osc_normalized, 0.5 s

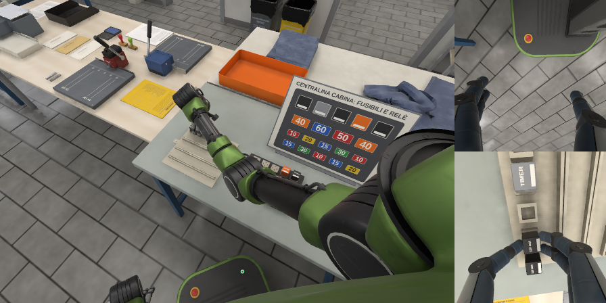R 697 -132 846, -4 5 -100, -65 76 7, 22, tips 0 -18 144, 12 21 146, -12 21 146. L 129 254 630, 4 2 -100, -99 11 -4, 126, tips 0 75 145, 12 -74 147, -12 -74 147. Base. Head -21 56. Camera 99 -25 1566, 52 -20 -83, -35 -94 0

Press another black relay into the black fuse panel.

[-0.090, -0.062, 0.276, 0.000, 0.000, 0.000, 0.89, 0.000, 0.000, 0.000, 0.000, 0.000, 0.000, 0.000, 0.000, 0.000, 0.000, 0.000, 0.000, 0.000, 0.000, 0.000, -1.00, 0.000, 0.000, 0.000, 0.000, 0.000, 0.000, 0.000, 0.000, 0.000, 0.000, 0.000, 0.000, 0.000, 0.000]
